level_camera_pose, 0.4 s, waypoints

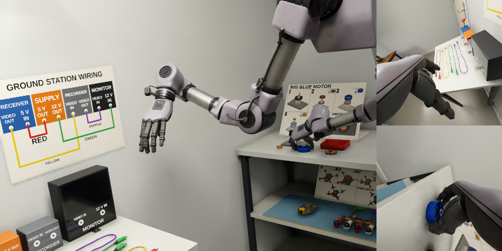R 480 497 1653, 30 81 51, -86 0 51, 56, tips 14 9 125, 23 80 125, 5 80 125, -12 43 55, -28 40 51. L -141 262 1107, -9 100 4, 39 0 92, 96, tips 15 12 123, 26 -105 124, 5 -106 125, -16 -106 122, -40 -102 103. Base. Camera 516, -2 19 98, 99 12 0
R620624663530581551414500551056t500500500i500500500m500500500r500500500l500500500 L465566527491600504539500592096t500500500i500500500m500500500r500500500l500500500 B500500500

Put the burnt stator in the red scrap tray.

R620613668529580552413499550070t501495500i501510500m500509500r500496508l500499504
